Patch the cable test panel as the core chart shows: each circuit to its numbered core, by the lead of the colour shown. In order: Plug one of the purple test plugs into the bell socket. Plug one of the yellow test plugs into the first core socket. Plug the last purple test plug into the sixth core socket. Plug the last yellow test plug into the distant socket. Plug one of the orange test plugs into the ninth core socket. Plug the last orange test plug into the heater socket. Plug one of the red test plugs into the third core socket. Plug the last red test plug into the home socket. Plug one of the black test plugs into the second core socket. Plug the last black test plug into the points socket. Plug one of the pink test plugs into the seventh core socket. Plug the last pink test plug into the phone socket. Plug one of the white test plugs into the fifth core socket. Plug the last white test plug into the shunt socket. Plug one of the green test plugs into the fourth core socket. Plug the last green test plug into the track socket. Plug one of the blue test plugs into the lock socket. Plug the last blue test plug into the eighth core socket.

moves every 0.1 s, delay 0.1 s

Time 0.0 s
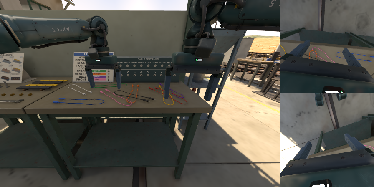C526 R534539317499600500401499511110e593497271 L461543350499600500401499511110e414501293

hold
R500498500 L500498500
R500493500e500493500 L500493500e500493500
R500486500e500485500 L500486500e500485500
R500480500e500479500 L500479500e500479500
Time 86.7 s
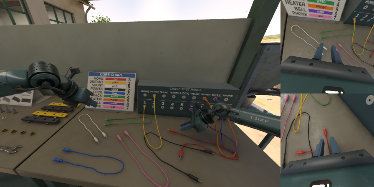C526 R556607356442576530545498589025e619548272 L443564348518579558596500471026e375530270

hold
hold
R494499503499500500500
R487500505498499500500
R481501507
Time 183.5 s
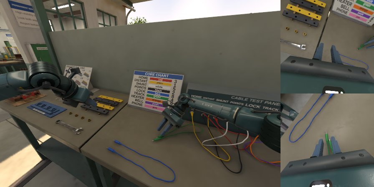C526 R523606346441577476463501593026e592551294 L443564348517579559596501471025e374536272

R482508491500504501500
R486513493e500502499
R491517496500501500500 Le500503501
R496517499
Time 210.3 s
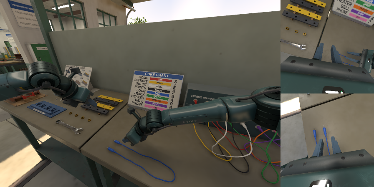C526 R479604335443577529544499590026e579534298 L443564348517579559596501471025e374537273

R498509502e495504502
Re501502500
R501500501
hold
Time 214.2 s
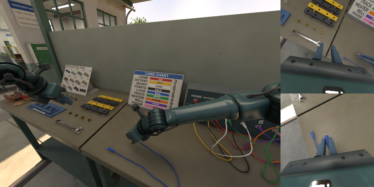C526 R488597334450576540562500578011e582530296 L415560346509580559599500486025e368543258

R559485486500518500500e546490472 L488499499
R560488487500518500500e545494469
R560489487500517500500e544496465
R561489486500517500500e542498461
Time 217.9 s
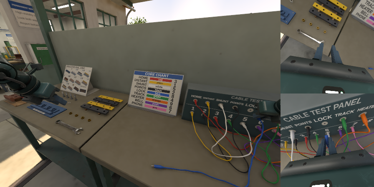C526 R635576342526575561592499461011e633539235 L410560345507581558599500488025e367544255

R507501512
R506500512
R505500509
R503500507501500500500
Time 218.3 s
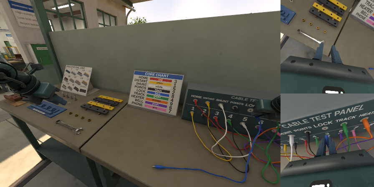C526 R638576347526575560592499461011e633537239 L410560345507581558599500488025e367544255

R503500506
R502500505
R502499505
R502499505
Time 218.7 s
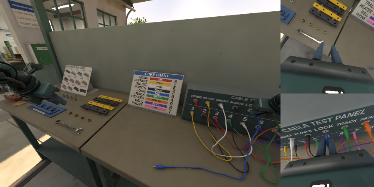C526 R639576349526575561592500461011e632537241 L410560345507581558599500488025e367544255

hold
hold
hold
R502500504
R503500507
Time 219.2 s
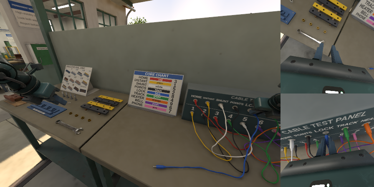C526 R639576350526575561592500461011e632536242 L410560345507581558599500488025e368544256

R504500509
R504500510
R505500510
R505500512
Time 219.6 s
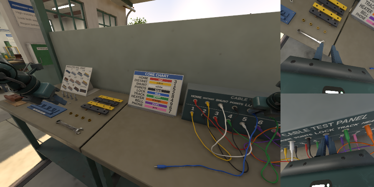C526 R640576353525576560592500461011e631536245 L410560345507581559599500488025e368544256

R505500511
hold
R504500508
hold
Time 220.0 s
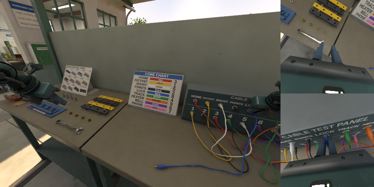C526 R640576354525576559592500461011e631535246 L410560345507581559599500488025e368544256

hold
R503500506
R502500503
R501500501
R500500499502500499515
hold
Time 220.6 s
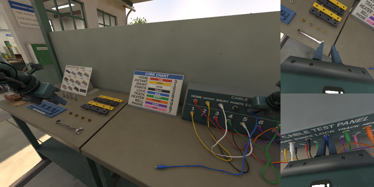C526 R640576353526576560592500461011e631535245 L410560345507581558599500488025e368544256

hold
hold
R499499498
R495492490
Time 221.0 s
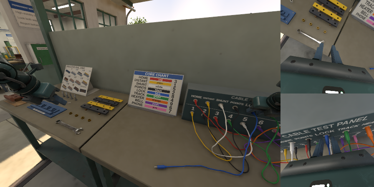C526 R640576353526575561592500461026e631536244 L410560345507581558599500488025e367544255

R490483480500499501500
R480478470500495501500
R470479466500490500500
R458491470499481500500
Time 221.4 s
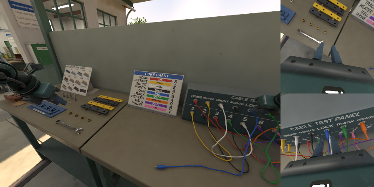C526 R636570345524575562593500464026e633537237 L410560345507581558599500488025e367544255

R448505477499473500500
R443514483499469500500
R441518485499467500500
R441520486499466500500
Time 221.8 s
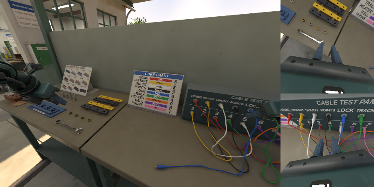C526 R616570334503575566600499497026e634543227 L410560345507581558599500488025e367544255

R443521486500466500500
R443521486500466500500
R443521485499466500500e499495509
R443520485499467500500e498489516
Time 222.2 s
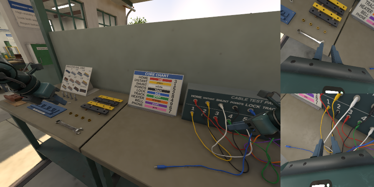C526 R592578328473575560590498544026e634545226 L410560345507581558599500488025e367544256

R443519485500467500500e498489522
R443519484500467500500e496491529
R444520484499467500500e495489534
R444519484499467499500
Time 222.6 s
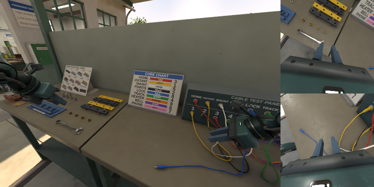C526 R568587322449576540560498580026e634541234 L410560345507581558599500488025e367544255

R445519484500467499500
R447520485500468500500
R452522486500471500500
R462524490500479500500e482502539
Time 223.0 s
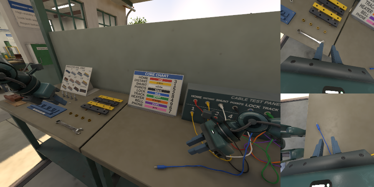C526 R545595315438577512516498599026e629538253 L410560345507581558599500488025e368544255

R473525494500488500500e485504529
R485522497500495500500e492505516
R493516499
R498508500
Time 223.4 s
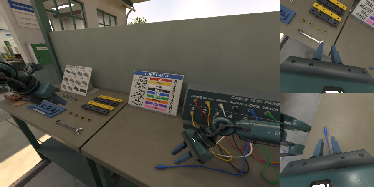C526 R532605312437577498495498600026e622539266 L410560345507581558599500488025e368544255

hold
hold
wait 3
R501500501
hold
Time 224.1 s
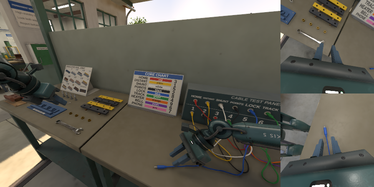C526 R532607312437577498495498600026e622540267 L410560345507581558599500488025e367544255

hold
hold
R492503499499500500500
R485506497498501500500
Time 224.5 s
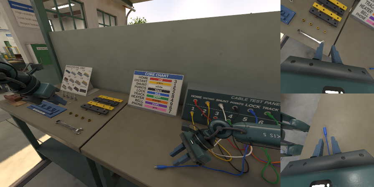C526 R532607312437577498495498600026e622540267 L410560345507581558599500488025e367544255

R480508496
R479509496499501501500
R482512497
R487515498
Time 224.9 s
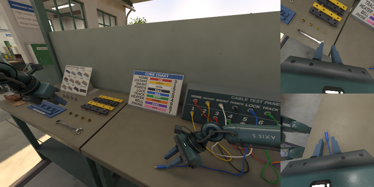C526 R524610310436577497496500600026e618540273 L410560345507581558599500488025e368544255

R493514499
R496512499
R499507500
hold
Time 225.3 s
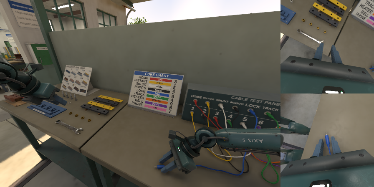C526 R521616310436577497497501600026e615543276 L410560345507581558599500488025e367544255

hold
R500502500500500500475
hold
hold
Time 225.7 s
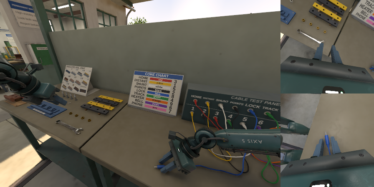C526 R521616310435576498497500600020e615543276 L410560345507581558599500488025e367544255

hold
hold
hold
R500491499e500491499
R503479499499502500500
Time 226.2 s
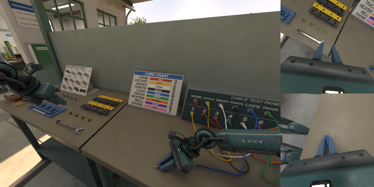C526 R521616310435576498497500600011e615543276 L410560345507581558599500488025e367544255

R516467501500509500500
R533463501500516500500
R547466500500522500500
R553472498500525500500
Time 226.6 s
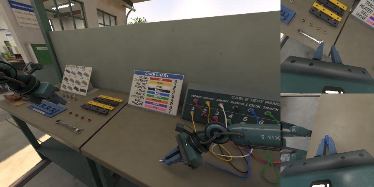C526 R528604310436576506509500600011e621536267 L410560345507581558599500488025e368544255

R557479496500526500500e529514429
R560484493500527500500
R561489491500527500500
R561490490500527500500
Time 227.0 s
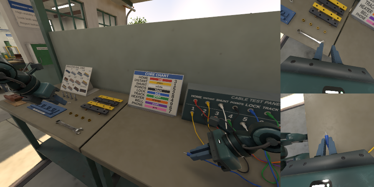C526 R551594309442576529544500590011e633540238 L410560345507581558599500488025e367544255

R563491489499527499500
R563493488499526499500
R564494488500526499500
R564495488500527500500
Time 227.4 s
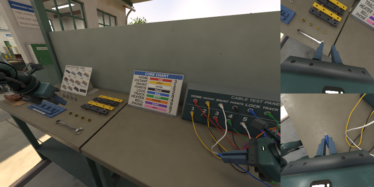C526 R576590304456576548575500567011e633554210 L410560345507581558599500488025e367544255

R564495487500527499500e482522461
R563496487499526499500e484517469
R564496487500527499500e485513475
R564497487500527499500e487510478 L500500500
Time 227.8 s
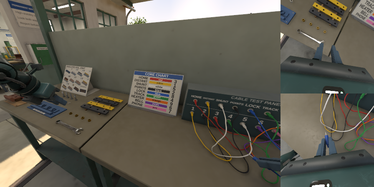C526 R602588299478576561594500534011e626564193 L410560345507581558599500488025e367544255

R563497486500527499500e489507484
R563498486500526500500e492503489
R563499487500525500500e496500494
R563500489500525499500e499500498
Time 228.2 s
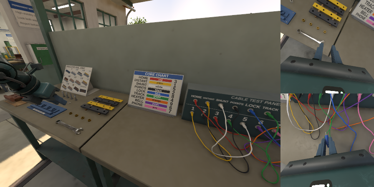C526 R629587294502576565600500496011e621567186 L410560345507581558599500488025e367544255

R563501493500522499500e504498506
R563503499500518499500e508494510
R559506511500511499500e514490520
R554509524500505499500e519486531
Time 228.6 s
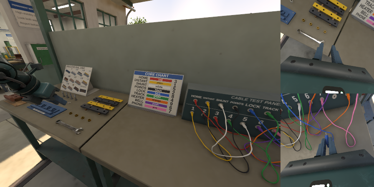C526 R655587291522576562594500466011e622566187 L410560345507581558599500488025e368544256

R543511539e522480540
R532512547e521476546
R521511548e517476546
R513508543
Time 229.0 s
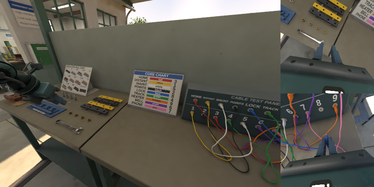C526 R674592305525576560592500461011e630558203 L410560345507581558599500488025e367544256

R506506533
R502504523
R500502512
hold
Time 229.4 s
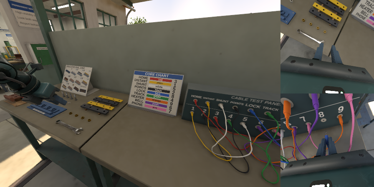C526 R678594319526575561592500461011e634551216 L410560345507581558599500488025e367544255

hold
hold
hold
hold
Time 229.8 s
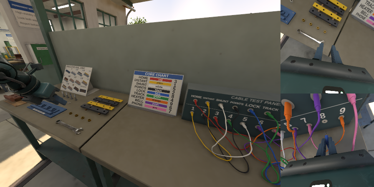C526 R678595320525575561592500462011e634550217 L410560345507581558599500488025e367544255

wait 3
R503499506
R507498512
R508498517
R508498517
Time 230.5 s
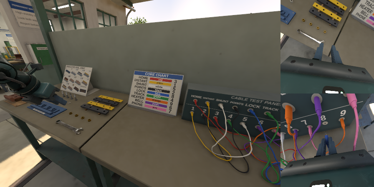C526 R679594322525575561592500462011e634549220 L410560345507581558599500488025e367544256

R506499515
R505503511
R503506506
R502509503
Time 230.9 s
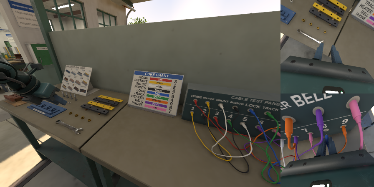C526 R682594328525575561592500462011e634546228 L410560345507581558599500488025e367544255

R501509501
R501507501
R501504502
R501501503
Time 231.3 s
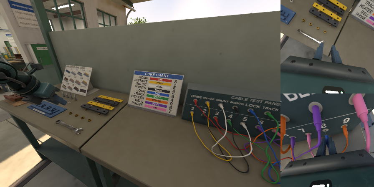C526 R682598329525575561592500462011e634546229 L410560345507581558599500488025e367544255

R501500504
R502500505
R502500505
R502500505
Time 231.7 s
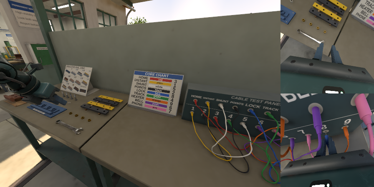C526 R683598331525575561592500462011e634545232 L410560345507581558599500488025e367544255

hold
hold
hold
R502499504
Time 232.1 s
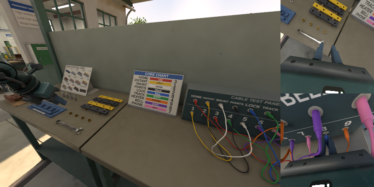C526 R683598332525576560592500462011e634545233 L410560345507581558599500488025e368544256

R503499507
R504499510
R504499511
R505499511
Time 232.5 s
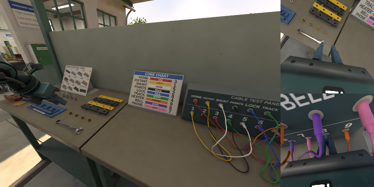C526 R684598333525576560592500462011e634545236 L410560345507581559599500488025e368544256

R506499512
R505499511
hold
hold
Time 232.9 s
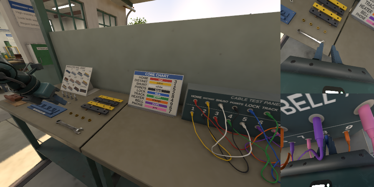C526 R685598335525577559592500462011e634544239 L410560345507581559599500488025e368544256

R503499506
R502499504
R501499501
R500499500501500499521
R499499500501500500500
